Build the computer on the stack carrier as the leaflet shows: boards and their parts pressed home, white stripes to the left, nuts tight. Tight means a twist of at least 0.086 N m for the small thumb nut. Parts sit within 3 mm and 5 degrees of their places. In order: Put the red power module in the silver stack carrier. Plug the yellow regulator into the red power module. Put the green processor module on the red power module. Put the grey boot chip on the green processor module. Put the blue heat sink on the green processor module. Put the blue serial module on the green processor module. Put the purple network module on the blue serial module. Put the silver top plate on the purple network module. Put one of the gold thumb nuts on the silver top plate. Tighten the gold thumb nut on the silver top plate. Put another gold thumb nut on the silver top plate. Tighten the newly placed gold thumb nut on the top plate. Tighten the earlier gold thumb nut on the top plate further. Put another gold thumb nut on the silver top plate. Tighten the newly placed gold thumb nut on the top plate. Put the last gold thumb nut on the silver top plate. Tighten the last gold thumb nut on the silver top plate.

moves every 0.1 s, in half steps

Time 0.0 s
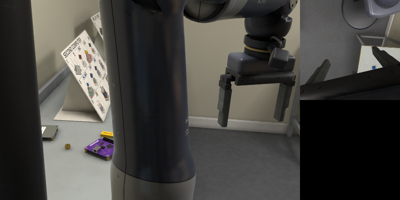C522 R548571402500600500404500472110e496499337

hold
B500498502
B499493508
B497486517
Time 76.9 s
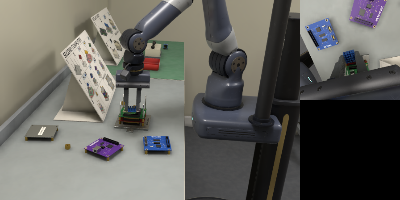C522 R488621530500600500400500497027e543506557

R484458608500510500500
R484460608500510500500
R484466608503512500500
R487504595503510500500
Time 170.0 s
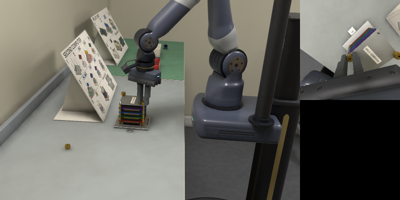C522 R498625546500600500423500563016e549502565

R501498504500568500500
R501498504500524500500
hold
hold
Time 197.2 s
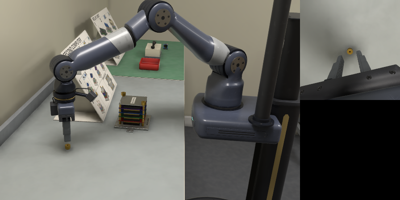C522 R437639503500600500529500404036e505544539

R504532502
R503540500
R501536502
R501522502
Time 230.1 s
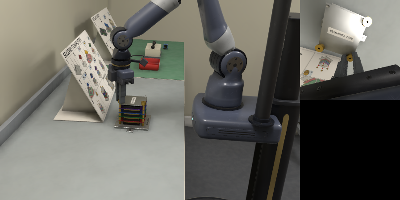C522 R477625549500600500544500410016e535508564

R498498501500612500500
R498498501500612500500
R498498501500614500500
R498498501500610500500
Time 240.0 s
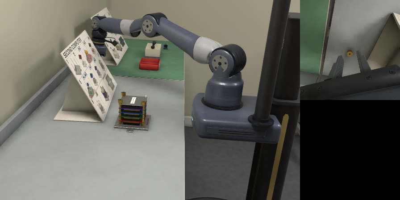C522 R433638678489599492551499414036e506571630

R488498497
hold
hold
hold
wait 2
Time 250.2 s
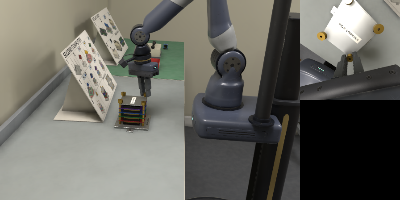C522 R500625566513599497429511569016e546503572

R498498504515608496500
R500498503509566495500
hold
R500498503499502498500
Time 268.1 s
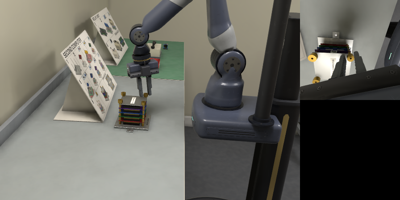C522 R499625566513599497590489541023e546503572

R501498502484384503500
R501498502484390503500
R500500500490432503500
hold
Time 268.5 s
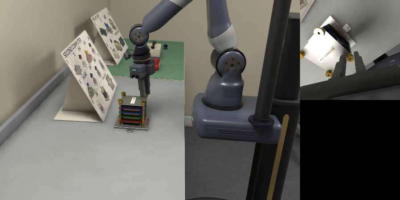C522 R499625567514599497548496587023e546503572

R503500500500496500500
R501498502500500500500
R501498502500502500486
R501500502503514500500
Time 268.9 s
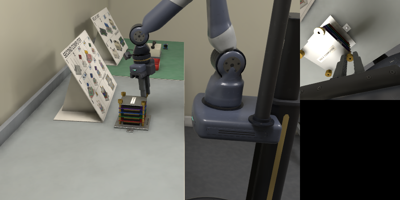C522 R499625566513599497550496587017e546503572

R500500500504532499500
R501500502509566498500
R501500502515600496500
R501500502516614495500
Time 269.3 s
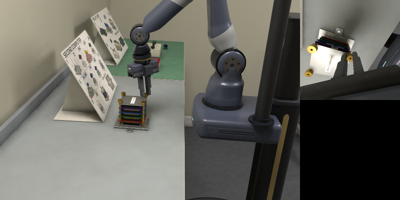C522 R499625567513599496589491544016e547503573

R500500500518614493500
R500500500518616493500
R500500500518616493500
R498500501517616492500
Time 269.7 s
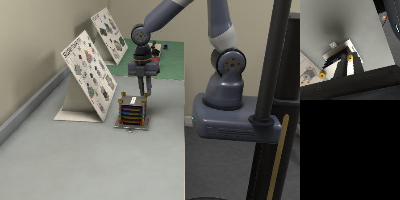C522 R500625567512599497590488459016e547503572

R498500501515616493500
R497500500513616494500
R497500500515616496500
R496500501515616496500
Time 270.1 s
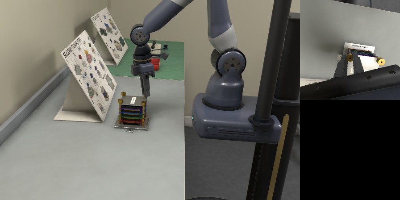C522 R500625566513599498524494403016e547503572

R497500503515618496500
R497500503516616497500
R497500503517616496500
R497500503517614496500
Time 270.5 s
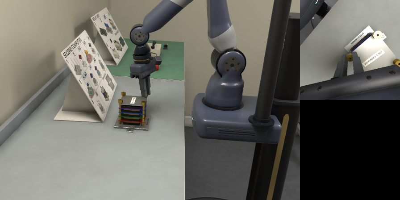C522 R500625566514599496440505420016e546503573

R497500505517616496500
R497500505519618495500
R498500504521614494500
R498500504519616492500
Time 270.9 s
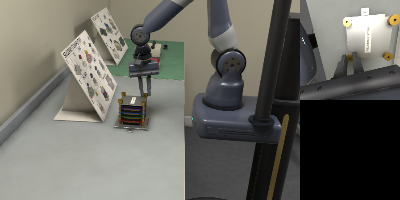C522 R500625566512599496401512497016e547503573

R498500504518618493500
R499500506518616493500
R499500506517616492500
R501500504515616493500
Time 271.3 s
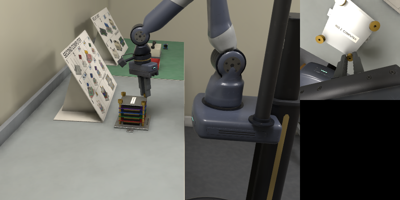C522 R499625566513599497437511577016e547503572

R501500504515606493500
R500500503509564495500
R500500503503524497500
hold
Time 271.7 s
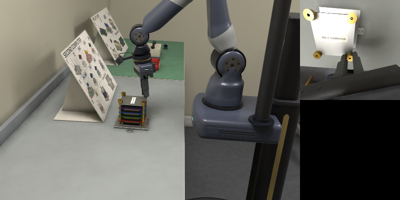C522 R499625566513599497473506596016e546503572

hold
R501500502500500500500
hold
hold
hold
R501500502500500500500
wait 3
R501500502497498500510
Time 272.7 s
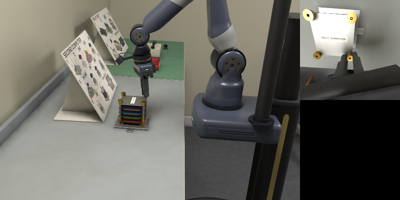C522 R499625566513599498474506596016e546503572

R501500502496484501507
R500498503494466499500
R500498503490432500500
R501500502487402503500
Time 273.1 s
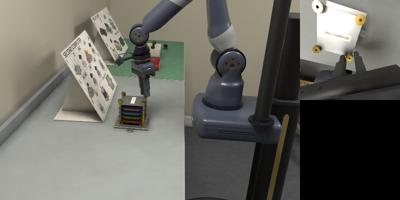C522 R499625567514599497447510584023e546503572

R501500502485388504500
R500498500483384504500
R500498500483384504500
R501500502483384504500
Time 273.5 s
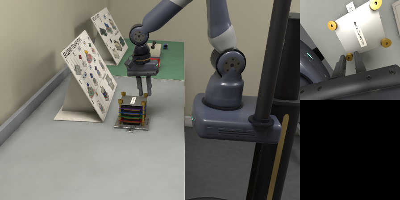C522 R499625566514599497402514512023e546503572

R501500502484384503500
R501500502485384504500
R503500500484384505500
R503500500483382504500
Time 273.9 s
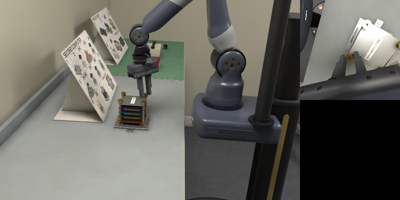C522 R499625566513599497428508431023e546503572

R501498502484382503500
R498498501484382503500
R500500500483384504500
R501500502484382505500
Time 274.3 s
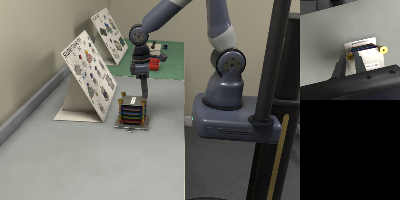C522 R499625566514599497510495401023e546503572

R501500502485386504500
R501498502484384503500
R501500502484382503500
R501500502484382505500
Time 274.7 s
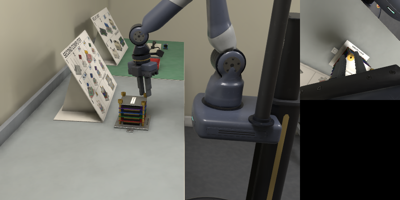C522 R499625567514599497583487446023e546503572

R500500500484384505500
R500498500483382504500
R500498500484382503500
R501500502485386504500
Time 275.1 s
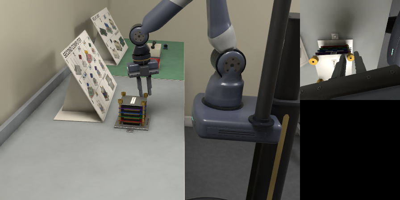C522 R499625566514599497594488532023e546503572

R501500502484386505500
R501498502485390504500
R501498502491430502500
hold
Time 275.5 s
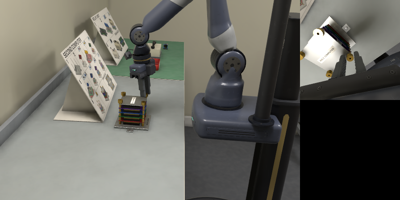C522 R499625567513599497549496587023e546503572

hold
R500500500500500500500
R500500500500502500486
R501500502500514500500
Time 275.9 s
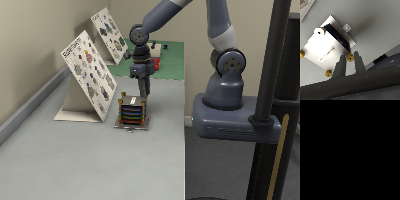C522 R499625566513599497550496587018e546503572

R501500502504532499500
R501500502509564498500
R501500502513596497500
R501500502516614495500
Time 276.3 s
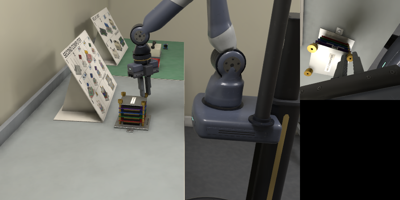C522 R499625567512599496582492556016e547503573

R500500500518612493500
R500500500513582494500
R500500500509554495500
R500500500506540495500
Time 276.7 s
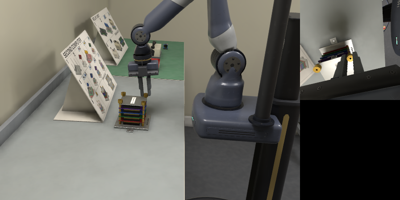C522 R500625567512599497599488491016e547503573

R500500500506536495500
R499500498505538496500
R497500500505542496500
R497500500509568495500
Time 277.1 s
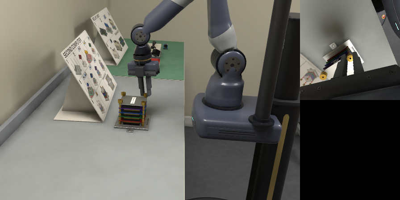C522 R500625567513599497590488458016e547503572

R497500500513598494500
R497500500513612494500
R497500500515614496500
R496500501515614496500
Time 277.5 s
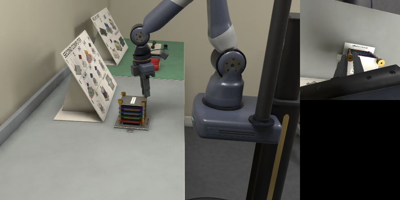C522 R500625566514599498528494404016e546503572

R496500501513612497500
R497500503516614497500
R497500503516616497500
R495500504517616496500
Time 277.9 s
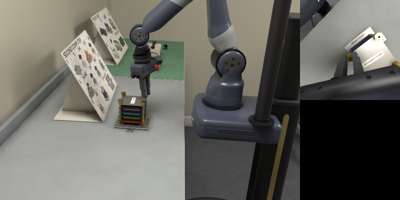C522 R500625566514599495445504417016e546503573

R497500505519614498500
R497498505520616497500
R497498505519610495500
R498498504515584493500
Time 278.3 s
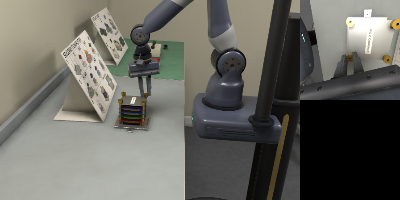C522 R500625566512599496402512485016e547503573

R499498506509554495500
R499498506507540497500
R499498506507538497500
R499498506507538497500
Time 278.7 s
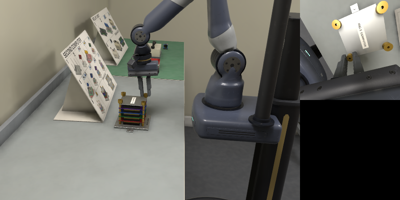C522 R500625566512599496402513517016e547503573

R499498506506542495500
R499498506511570494500
R499498506515594493500
R501498504512580493500
